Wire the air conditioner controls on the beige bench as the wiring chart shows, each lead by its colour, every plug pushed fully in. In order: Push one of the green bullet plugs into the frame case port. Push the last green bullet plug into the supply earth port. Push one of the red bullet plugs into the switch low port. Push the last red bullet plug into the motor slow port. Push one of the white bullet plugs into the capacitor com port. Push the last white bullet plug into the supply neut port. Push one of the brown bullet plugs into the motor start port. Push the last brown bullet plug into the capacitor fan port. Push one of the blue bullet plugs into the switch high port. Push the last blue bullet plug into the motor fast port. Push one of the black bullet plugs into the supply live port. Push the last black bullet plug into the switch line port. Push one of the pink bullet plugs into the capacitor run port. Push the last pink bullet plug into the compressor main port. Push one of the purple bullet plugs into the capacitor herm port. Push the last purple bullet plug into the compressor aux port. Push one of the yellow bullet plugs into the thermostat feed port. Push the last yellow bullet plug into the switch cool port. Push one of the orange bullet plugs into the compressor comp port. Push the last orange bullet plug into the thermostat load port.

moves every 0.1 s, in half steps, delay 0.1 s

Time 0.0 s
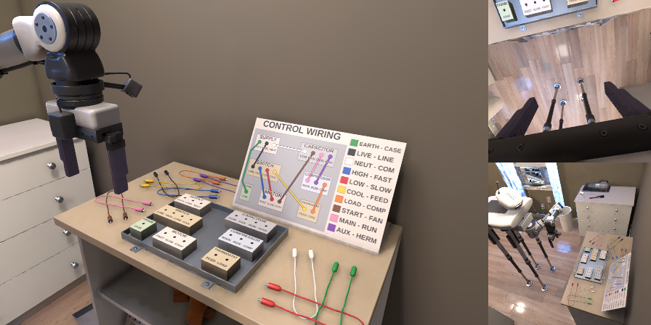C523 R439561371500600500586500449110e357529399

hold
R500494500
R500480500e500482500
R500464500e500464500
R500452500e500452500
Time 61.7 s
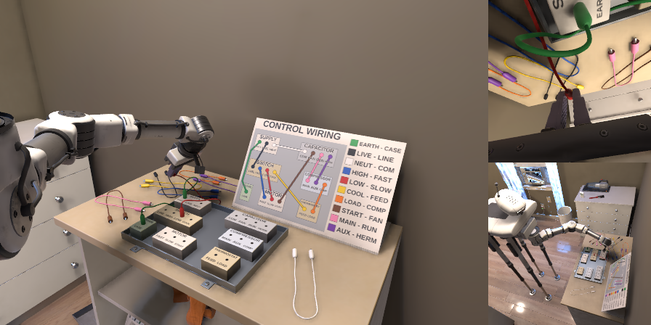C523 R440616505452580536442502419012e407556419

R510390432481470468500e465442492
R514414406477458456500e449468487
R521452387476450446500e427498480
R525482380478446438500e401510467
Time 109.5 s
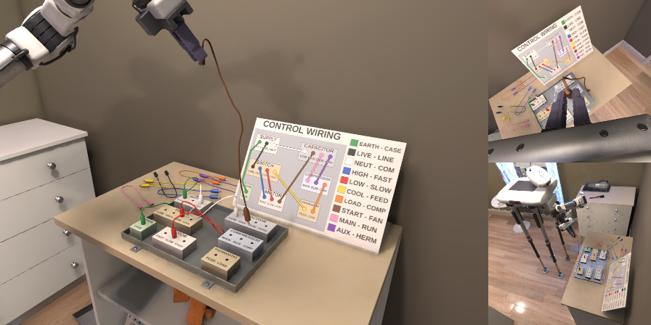C523 R484517408554578533554498416011e398508447

R578562444
R568566449
R562574453
R552588464e539538473
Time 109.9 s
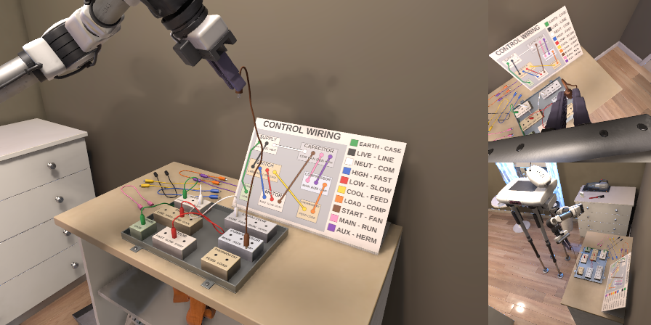C523 R498528397554577533554498416011e408513439

R535602476500500500500e527542490
R510610495e512548515
R491616510e498554537
R475616523e489554547
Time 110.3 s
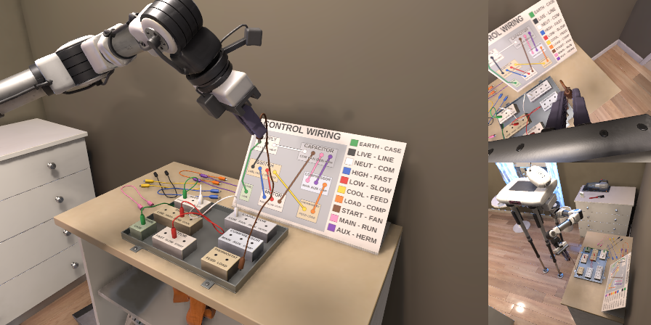C523 R506548391554577533554498416011e414521437

R465610529e481550551
R451600539e468544559
R440590548e458542564
R425578560e443538572
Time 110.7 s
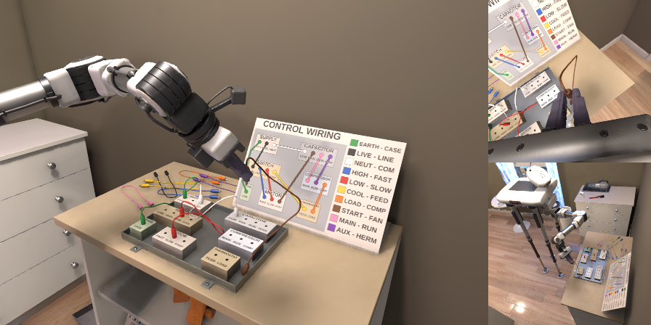C523 R499571397555577533554498416011e410532447

R417570567e429528574
R414572570
R417578567
R429582556e431536549
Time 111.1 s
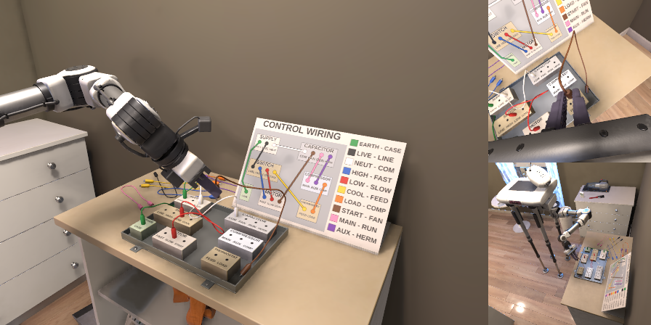C523 R483587410555577533554498416011e396539463

R443578546
R448564542
R449548540
R454540537e446516524
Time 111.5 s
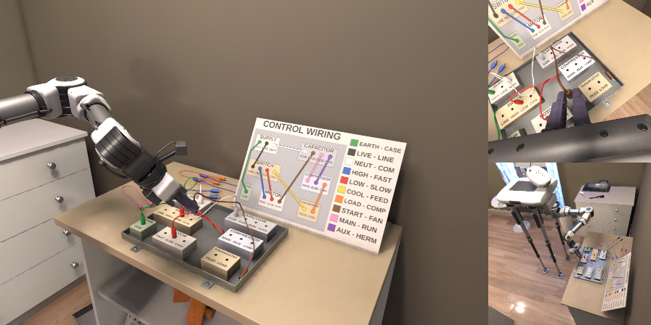C523 R468604422555577533554498416011e379548474

R460542531e456510517
R477550520
R492552506
R498548499
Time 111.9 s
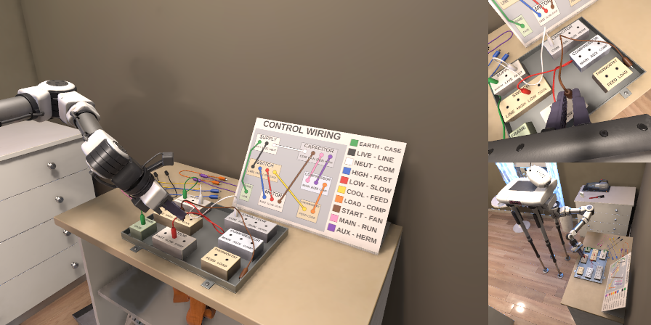C523 R462611427555577533554498416011e373550476

R501532498
R501516498
hold
hold
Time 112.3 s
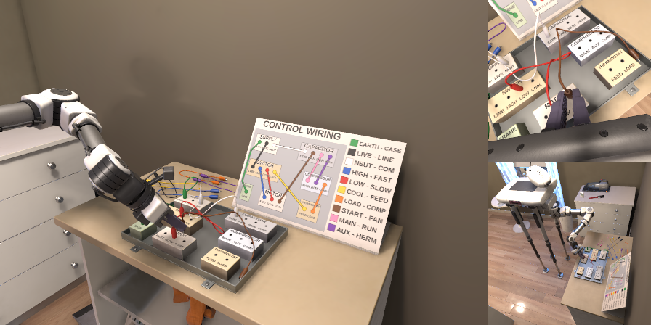C523 R462619427554577533554498416011e374555476

hold
R501508503
R501516503
R501522503e503506499
R500522500
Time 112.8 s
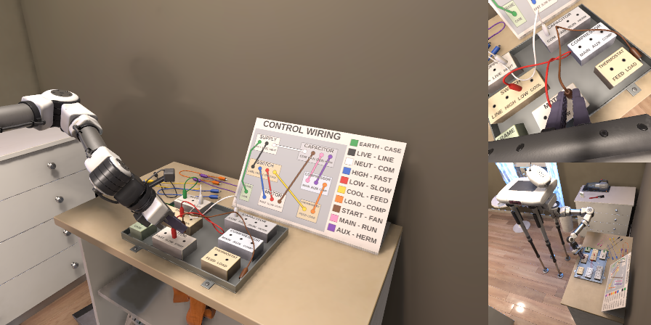C523 R462621427554577533554498416011e374557476

R500520500
R501518498
R500520500
R500522500
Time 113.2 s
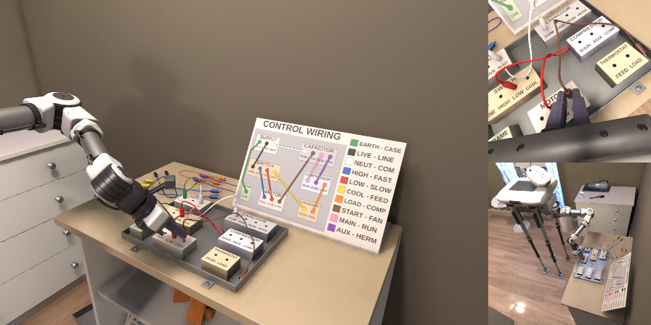C523 R462625427554577533554498416011e374559475

R502528501
R502528501
R502526501
hold
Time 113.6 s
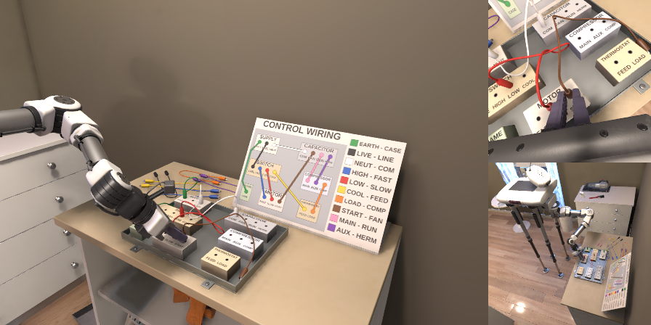C523 R462627427555576534554498416011e374561475

hold
R499520502499500504500
Re505500497
hold
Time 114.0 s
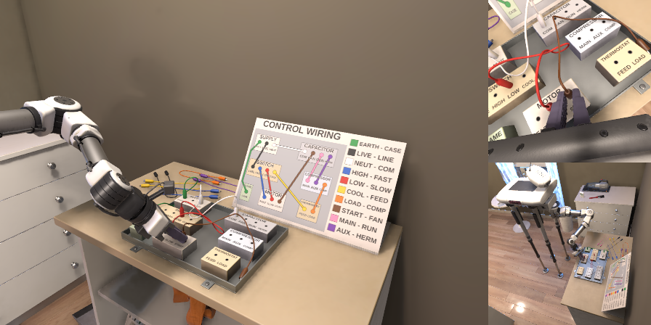C523 R462627427555576534554498416011e374561475

hold
R501510503499500502500
R501502503499500502512
R501500503
